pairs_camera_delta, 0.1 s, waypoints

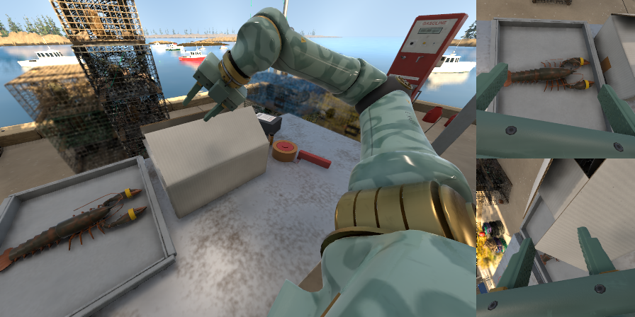R -103 -127 406, -70 39 60, 70 49 51, 52. L -406 42 160, -24 6 97, 95 -20 25, 110. Base. Head -49 38. Camera 1204, 0 -79 -61

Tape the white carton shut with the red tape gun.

R: position x=+54 y=+7 z=+28 rotation rx=-10.5 ry=+9.1 rz=+8.3 | L: position x=+31 y=-27 z=+43 rotation rx=+0.5 ry=+5.6 rz=+4.3 | base forward=+0 left=+0 turn_left=+0.0 | head pan=+0.2 tilt=+0.0
